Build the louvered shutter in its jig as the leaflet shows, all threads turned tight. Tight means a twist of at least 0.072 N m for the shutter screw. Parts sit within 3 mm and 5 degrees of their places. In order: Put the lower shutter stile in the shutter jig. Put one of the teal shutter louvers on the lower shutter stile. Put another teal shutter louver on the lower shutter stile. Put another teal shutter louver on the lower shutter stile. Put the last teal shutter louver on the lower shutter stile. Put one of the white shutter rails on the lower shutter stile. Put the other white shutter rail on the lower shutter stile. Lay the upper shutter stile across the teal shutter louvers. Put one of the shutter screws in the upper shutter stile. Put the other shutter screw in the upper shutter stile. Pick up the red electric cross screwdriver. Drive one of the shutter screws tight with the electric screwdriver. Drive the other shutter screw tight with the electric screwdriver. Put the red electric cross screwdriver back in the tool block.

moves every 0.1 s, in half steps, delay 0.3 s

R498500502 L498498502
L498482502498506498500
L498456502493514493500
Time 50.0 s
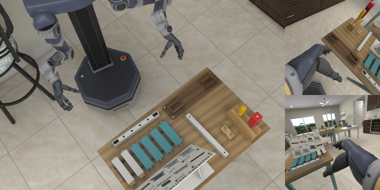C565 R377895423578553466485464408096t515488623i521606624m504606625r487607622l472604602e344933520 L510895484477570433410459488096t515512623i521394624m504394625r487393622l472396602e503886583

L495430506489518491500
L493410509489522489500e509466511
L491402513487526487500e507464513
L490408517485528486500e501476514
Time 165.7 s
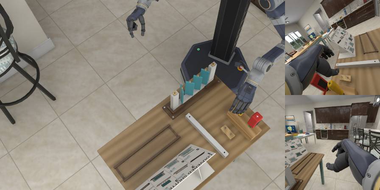C565 R466857497507563423422455456030t515516624i515578625m507543574r490540566l479539559e513890597 L584888403470591470541540582053t515487624i521419626m504418625r488419622l472416609e669882485

L450566475493508467500t500504500i500497500m500499500
L449564473493510467500
L448564475493510467500m500499500e439474452
L450566475491510467500e430474455
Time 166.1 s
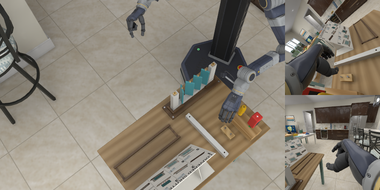C565 R466857497507563423422455456030t515516624i515578625m507543574r490540566l479539559e513890597 L573903397492594468556531577043t515481624i521424625m504421625r488420622l473418609e661878474

L450566475491510467500
L452566475493508467500
L458564480493508467500
L467558485493510469500
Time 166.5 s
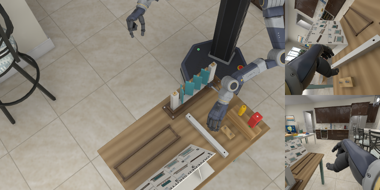C565 R466857497507563423422455456030t515516624i515578625m507543574r490540566l479539559e513890597 L563918390513592463569518570050t515486624i521421625m504420625r488420622l473418609e647873464

L479548490495508471500
L492526495496504483500
L500508500498502496500
hold
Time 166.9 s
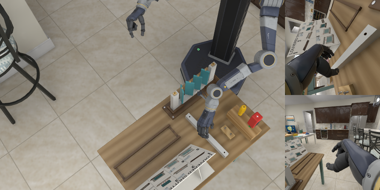C565 R465857497507563423422455456030t515516624i515578625m507543574r490540566l479539559e513890597 L555931385533584457576503565050t515486624i521421625m504420625r488420622l473418609e628869459

hold
L502500502500500500500
hold
L502500502
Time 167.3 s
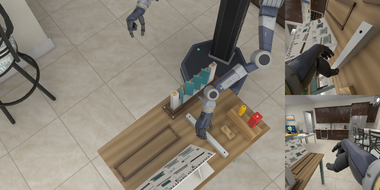C565 R466857497507563423422455456030t515516624i515578625m507543574r490540566l479539559e513890597 L554933385537582456577500564050t515486624i521421625m504420625r488420622l473418609e622868459

L504512500
L506526499
L506532499
L504528500
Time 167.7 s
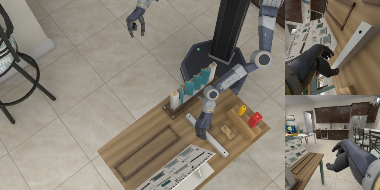C565 R465857497508563423422455456030t515516624i515578625m507543574r490540566l479539559e513890597 L554934385537582456577500564050t515486624i521421625m504420625r488420622l473418609e622868459

L502524500
L502522502
L502512502
hold
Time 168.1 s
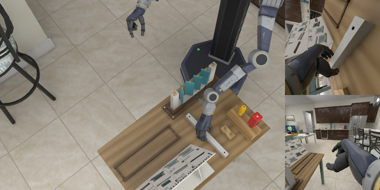C565 R465857497507563423422455456030t515516624i515578625m507543574r490540566l479539559e513890597 L555940384537582456577500564050t515486624i521421625m504420625r488420622l473418609e620869461

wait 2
Lt500491500i500508500m500508500r500508500l500507500
Lt500488500i500512500m500512500r500512500l500511500
Lt500488500i500512500m500512500r500512500l500511500
Lt500490500i500511500m500512500r500512500l500511500
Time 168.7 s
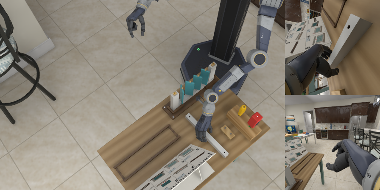C565 R465857497507563423422455456030t515516624i515578625m507543574r490540566l479539559e513890597 L555943384537582456577500564050t515486624i521421625m504420625r488420622l473418609e618870462

Lt500492500i500504500m500505500r500505500l500505500
Lt500502500i500501500m500501500r500506500l500506500
L504500502t501489496i500505498m500502498r500502499l500504500
Lt502476491i499512496m500506497r500504499
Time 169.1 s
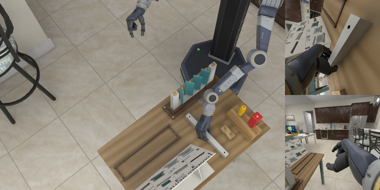C565 R465857497508563423422455456030t515516624i515578625m507543574r490540566l479539559e513890597 L555943384537582456577500564024t515473624i521434625m504434625r488434622l472431610e618870462

Lt503467486i499516494m500508496r500505498
Lt503469488m500508497r501505498
Li500517494m501509497l500501500
hold
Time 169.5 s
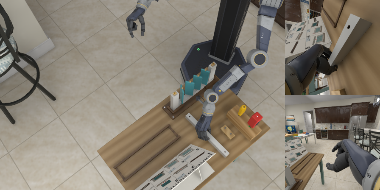C565 R465857497508563423422455456030t515516624i515578625m507543574r490540566l479539559e513890597 L555943384537582456577500564021t515472624i521436625m504435625r487436622l472437610e618870462

Lr500504499
Lm500509497
hold
L502484502
L500456502e518486486
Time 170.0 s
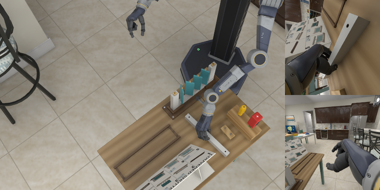C565 R465857497508563423422455456030t515516624i515578625m507543574r490540566l479539559e513890597 L555943384537582456577500564020t516471624i521436625m505436625r487436622l472438610e618870462

L500438500500504502500e530482481
L504436502500512500500e538486484
L505442509500522500500e546488487
L505446513500530500500
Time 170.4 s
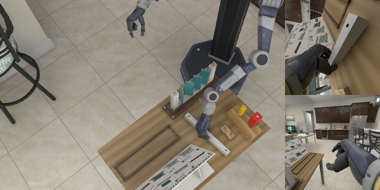C565 R465857497508563423422455456030t515516624i515578625m507543574r490540566l479539559e513890597 L554937385536582455577500563020t516471624i521436625m504436625r487437622l472438610e621869460

L504450519502534500500
L504450524502536500500
L501448530502538500500
L503446534502538500500
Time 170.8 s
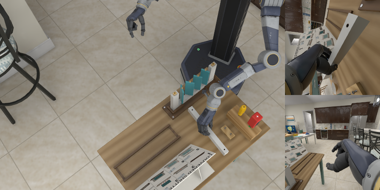C565 R466857497508563423422455456030t515516624i515578625m507543574r490540566l479539559e514890597 L555925386528582450588500548020t516471624i521436625m504436625r487437622l472438610e631866457

L502446536502538500500t501470488r501504499e548462485
L500446540502538500500e542456484
L498446544502536500500e537456488
L497446546502536502500e533458491
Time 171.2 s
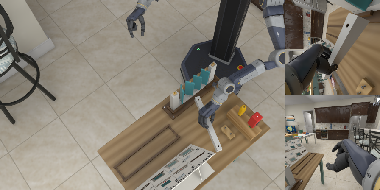C565 R465857497508563423422455456030t515516624i515578625m507543574r490540566l479539559e514890597 L554914393512583445598500521020t516471624i521436625m504436625r487437622l472438610e644862456

L497450548502538500500
L495450552500538500500
L490450555500536500500t500471488
L490450557502536500500
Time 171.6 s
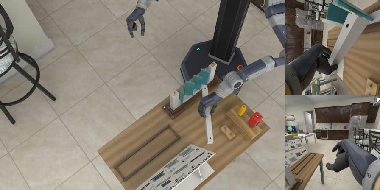C565 R466857497508563423422455456030t515516624i515578625m507543574r490540566l479539559e513890597 L553903402496583444600500493020t516471624i521436625m504436625r488437622l472438610e653853453

L488452561502538502500
L485454565500538502500
L483456571500538500500e497486494
L478460576500536500500e491484491
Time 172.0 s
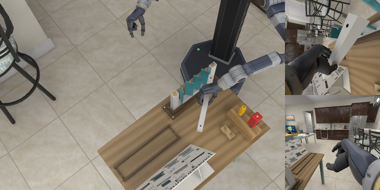C565 R466857497508563423422455456030t515516624i515578625m507543574r490540566l479539559e514890597 L551892415481583448594500465020t516471624i521436625m504436625r488437622l472438610e658847453

L473464584498536500500
L471472591498538500500
L471490584500534500500
L477512564500530500500
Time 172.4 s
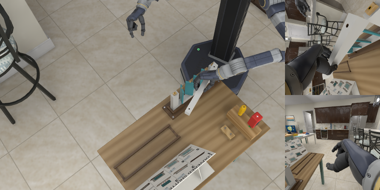C565 R466857497507563423422455456030t515516624i515578625m507543574r490540566l479539559e513891597 L546883431466582454580500440020t516471624i521436625m504436625r488437622l472438610e658845452

L486518541500522500500e482516500
L494510518e492504499
Le498502500
hold
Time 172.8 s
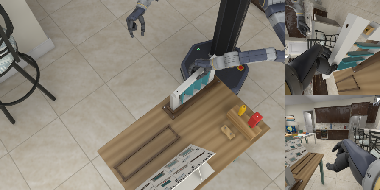C565 R465857497507563423422455456030t515516624i515578625m507543574r490540566l479539559e513890597 L540883447456582463563499422020t516471624i521436625m504436625r488437622l472438610e653847451

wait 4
L504498500
Lt499471489r500505498
hold
hold
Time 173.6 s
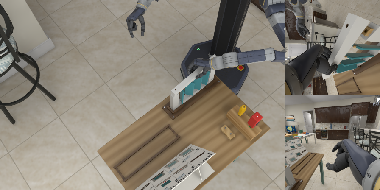C565 R465857497507563423422455456030t515516624i515578625m507543574r490540566l479539559e513890597 L539884448456582464562499421020t516471624i521436625m504436625r488437622l472438610e652847451

L502510504498506500500
L502520504496510500500
L502520502496508500500t499472489i499516495m501508497
L502516502
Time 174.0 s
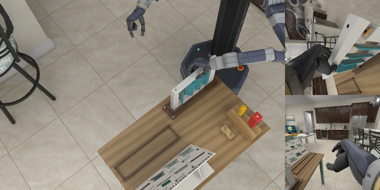C565 R465857497507563423422455456030t515516624i515578625m507543574r490540566l479539559e513890597 L539884448456582464562499421020t516471624i521436625m504436625r487437622l472438610e652847451

L502512502e498500500
L502512500t499473490
L502512500i499515495m500507497
L502512502t499474490
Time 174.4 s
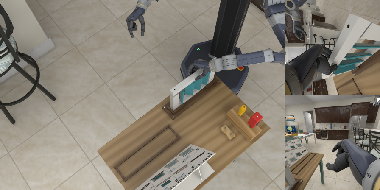C565 R465857497507563423422455456030t515516624i515578625m507543574r490540566l479539559e513890597 L539888448454582465557497418020t515471624i521436625m505436625r487437622l472438610e651850452

L502506502r501504499
hold
hold
Lt499479493i500512496m500506498r500504499
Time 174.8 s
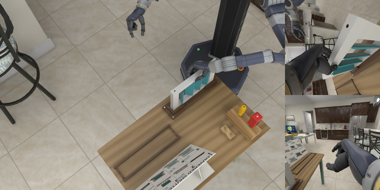C565 R466857497507563423422455456030t515516624i515578625m507543574r490540566l479539559e513890597 L539891448454582465557497418020t515471624i521436625m504436625r487437622l472438610e651851452

Lt500493498i500504499m500502499r500501500
Lt500501500i500499500m500499500r500499500l500499500
Lt500502500i500498500m500498500r500498500l500497500
L502502500t500503500i500497500m500497500r500496500l500496500
Lt500504500i500496500m500496500r500495500l500495500
Lt500509500i500491500m500491500r500490500l500489500
Lt500507500i500493500l501489500
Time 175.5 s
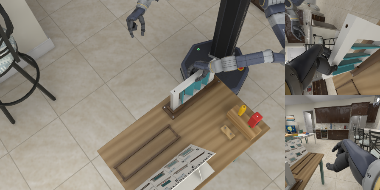C565 R465857497508563423422455456030t515516624i515578625m507543574r490540566l479539559e513890597 L539891448454582465557497418024t515473624i520434625m504434625r488435622l472437610e651851452

Ll500491500
hold
hold
hold
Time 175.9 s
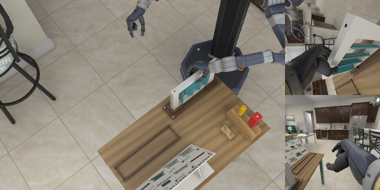C565 R465857497507563423422455456030t515516624i515578625m507543574r490540566l479539559e513890597 L539892448454582465557497418039t515480624i521426625m504426625r488426622l472426610e651851452

hold
R511520487502494498500t500504500i500496500 L504474504
R525542470505490494500t500512500i500488500 L506448505
R537560456505486492500i501488500 L508446505504494502500e509478495
R544570446507484493500t500504500i501498500 L508456503509488507500e516488500
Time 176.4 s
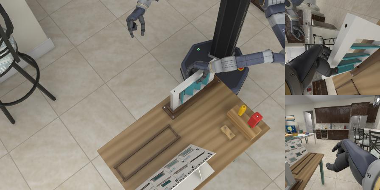C565 R466858497508563423423455455030t515516624i515578625m507543574r490540566l479539559e513890597 L539891448454582465557497418042t515482624i521425625m504425625r488424622l472422610e651851452

R548574443507480491500t500508499i501491498m500500499r500500499l500500499 L508470501513482513500e523504508
R550576443507478491500t500501500i500497500m499500500r499500500l500501500 L508480499516476518500
R550576445509476489500t500503500l500500501 L508486499518474518500
R548576445511474487500t501509498i501492498m500500499r500500499l500500499e465490486 L510486497518474518500
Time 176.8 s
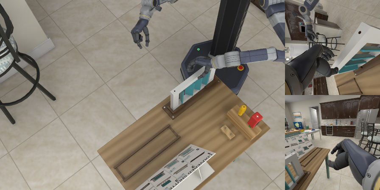C565 R474872486520566428426462445015t515526624i516568625m507543574r490540566l479539559e517893594 L540880449453581466562503422042t515482624i521425625m504425625r488424622l472422610e654847451

R544574444511474487500t500501500i499500500m501500500r501500500l501500500e453484483 L513488495518474516500
R544576444511474487500t501507498i501492498m500500499r500500499l500500499e452482473 L513492495518474516500
R544578442511472487500t499496501i499505501m500500501r500500501l500500501e452482463 L515492493518474518500
R544578442511472487500e453482453 L517492492518474518500
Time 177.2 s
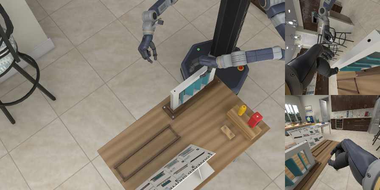C565 R486889474539568439435473429004t516533623i516560624m506543574r490540565l478539559e514893590 L542877448449580467575522437042t515482624i521425625m504425625r488424622l472422610e661852456

R540578442509476487500e460482444 L517492490518474516500
R540578442509478489500 L517494490518474516500
R542578442509478489500 L519494490518474516500
R542572442509478491500 L521492490518474516500
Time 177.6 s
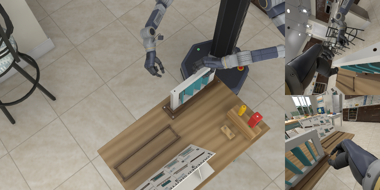C565 R496907461558568455450486414008t515531624i515563625m506543574r490540566l478539560e504889582 L545876446445577468581540458042t515482624i521425625m504425625r488424622l472422610e668858462

R542554446507480491500 L523492490518476516500
R541536456507484493500 L524492486518476516500e516530538
R527518477504490496500 L526492487520474516500e512532541
L525490489520474516500
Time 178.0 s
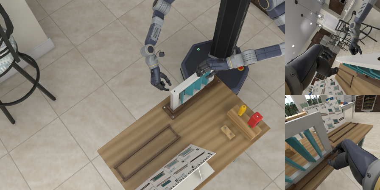C565 R506924449570565472465497406009t515530624i515564625m506543575r490540566l478539560e498885566 L549874443443575468582554481042t515482624i521425625m504425625r488424622l472422610e673864470

L527490487520474516500
L528490485520476516500
L530490483521476514500
L532490483521476514500
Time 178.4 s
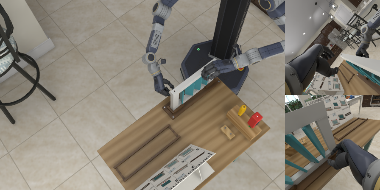C565 R510927444574564478471500404009t515530624i515564625m506543575r490540566l478539560e498883555 L555872440439573468575565506042t515482624i521425625m504425625r488424622l472422610e676872480

L534488481522476516500
L536486482522476516500
L538486482523476514500
L540486480523476514500
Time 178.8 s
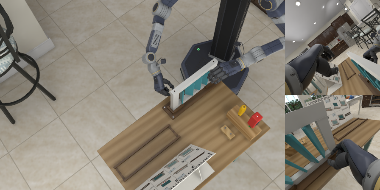C565 R510927445573564478471500404009t515530624i515564625m506543575r490540566l478539560e498883556 L561870436437571468564571531042t515482624i521425625m504425625r488424622l472422610e674882492

L544484480523476514500
L549484477523478514500
L551482475523478514500
L555480475525478515500
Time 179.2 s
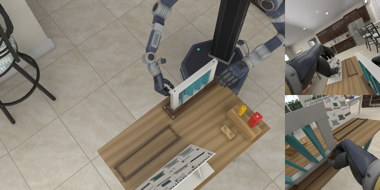C565 R510927445573564478471500404009t515530624i515564625m506543575r490540566l478539560e498883556 L570867431434568468547570553042t515482624i521425625m504425625r488424622l472422610e668889502

L563480474525478515500
L569480471523478514500e510496499
L576480468523478514500e519490494
L582480468523478514500e523488492
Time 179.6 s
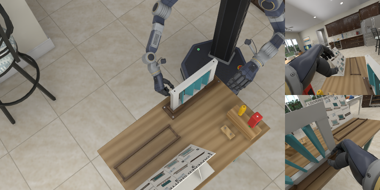C565 R510927445573564478471500404009t515530624i515564625m506543575r490540566l478539560e498883556 L581863425432566470529563572042t515482624i521425625m504425625r488424622l472422610e664892507

L573484473523480514500e519490494
L556490480519482512500e513492495
L531496489511490507500
L510498499504496502500
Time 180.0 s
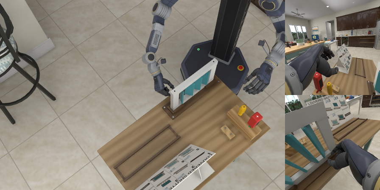C565 R510927445573564478471500404009t515530624i515564625m506543575r490540566l478539560e498883556 L598859418429564469509551586042t515482624i521425625m504425625r488424622l472422610e668891507

hold
hold
hold
hold
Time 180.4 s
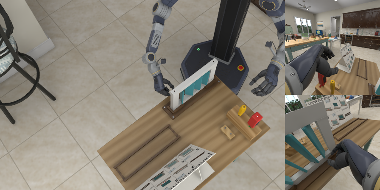C565 R510927445573564478471500404009t515530624i515564625m506543575r490540566l478539560e498883556 L604858416428563470501544590042t515482624i521425625m504425625r488424622l472422610e669890507

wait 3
R519498490
R538496482
R543496492
R539498508
R541498514e504508519 L500498504
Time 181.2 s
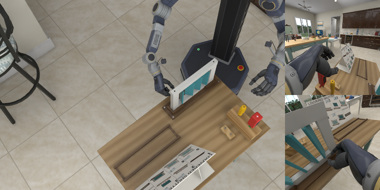C565 R512927444573564478471500404009t515530624i515564625m506543575r490540566l478539560e498883555 L604858416428563469501544590042t515482624i521425625m504425625r488424622l472422610e669890507

R543498514e502508516
R531500511
R521498512
R525500531
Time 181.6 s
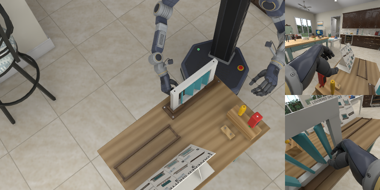C565 R521927443573564478471500404009t515530624i515564625m506543575r490540566l478539560e500885557 L604858416428563469501544590042t515482624i521425625m504425625r488424622l472422610e669890507

R535500550
R544498543
R544496523
R533498511
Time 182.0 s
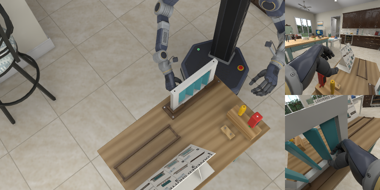C565 R527927447573564478471500404009t515530624i515564625m506543575r490540566l478539560e502887562 L603858415428563469501544590042t515482624i521425625m504425625r488424622l472422610e669890506

R519500512e503502508
R525502531e515510528
R537498548e538520544
R544496541e541520536
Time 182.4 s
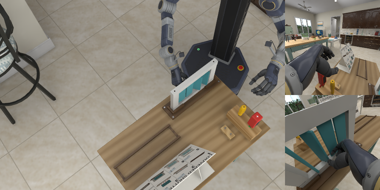C565 R536927453573564477471500404009t515530624i515564625m506543575r490540566l478539560e506891568 L604858416428563469501544590042t515482624i521425625m504425625r488424622l472422610e669890506

R544498523e530512517
R533500511
R521500512
R523500530
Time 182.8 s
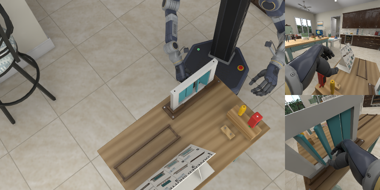C565 R543927461573564477470500404009t515530624i515564625m506543575r490540566l478539560e513894576 L603858416428563469501545590042t515482624i521425625m504425625r488424622l472422610e669890506

R535500548e538510544
R542496540e520502536
R542498524
R533498513
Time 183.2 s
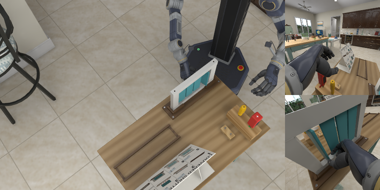C565 R549927465573564478471500404009t515530624i515564625m506544575r490540566l478539560e520897580 L603858415428563470501544590042t515482624i521425625m504425625r488424622l472422610e669890506

R519500510
R501500514
R488500521
R486498517
